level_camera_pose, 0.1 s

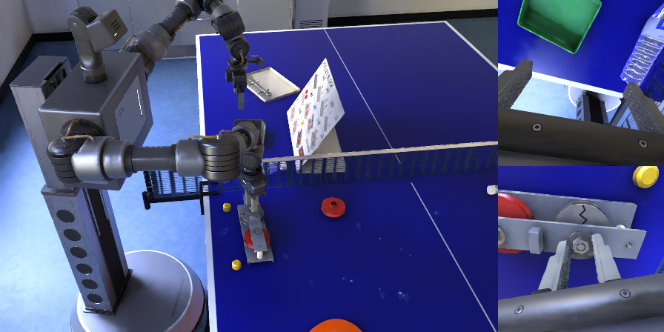R -5 1078 1135, 0 100 0, -46 0 89, 27. L -50 923 1549, -1 100 0, 15 0 -99, 110. Camera 1160, -1 63 78, 100 1 0
R499770534500600500454500589027 L488731637499600500515500401110

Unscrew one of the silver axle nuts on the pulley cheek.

R499769534500600500454500589009
